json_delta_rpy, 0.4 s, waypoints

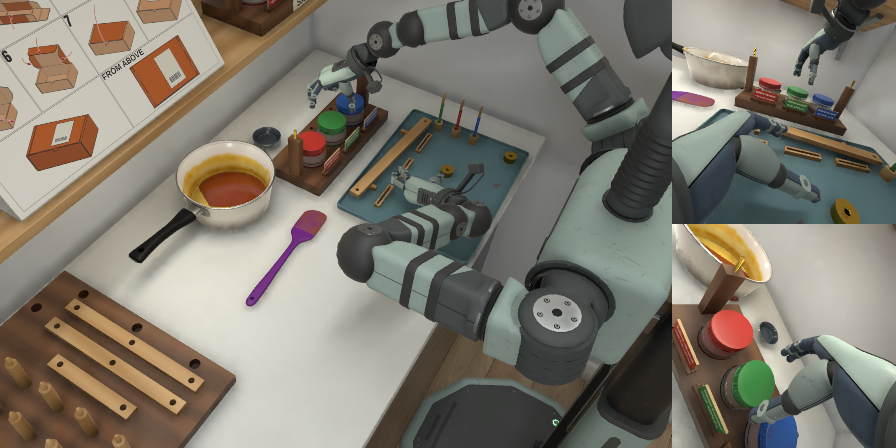R 662 -207 116, 2 -4 -100, 94 34 1, 75, tips 12 -5 104, 20 83 105, 6 83 105, -9 34 55. L 429 -184 50, 38 -83 -40, -91 -42 -1, 79, tips 12 7 104, 19 -82 106, 6 -86 105, -8 -34 55. Base. Camera 117 731 971, 32 -57 -76, -85 -52 3

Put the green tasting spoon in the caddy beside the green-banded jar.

{"right": {"position": {"x": -0.4, "y": 0.4, "z": -0.1}, "grip": 0.86, "thumb": {"thumb_x": 0.0, "thumb_y": -2.0, "thumb_z": 0.0}, "index": {"index_x": -3.0, "index_y": 3.0, "index_z": 0.0}, "middle": {"middle_x": -2.0, "middle_y": -23.0, "middle_z": -6.0}, "ring": {"ring_x": -0.1, "ring_y": 0.8, "ring_z": -0.4}}, "left": {"position": {"x": -0.4, "y": 0.4, "z": 0.0}, "rotation": {"roll": 0.3, "pitch": 0.1, "yaw": 0.8}, "thumb": {"thumb_x": 0.1, "thumb_y": 0.0, "thumb_z": 0.3}, "index": {"index_x": 0.4, "index_y": -3.5, "index_z": -1.6}, "middle": {"middle_x": 0.0, "middle_y": 0.0, "middle_z": -0.1}, "ring": {"ring_x": 0.0, "ring_y": 0.1, "ring_z": -0.6}}, "base": {"forward": -0.7, "left": -0.1, "turn_left": 0.0}}
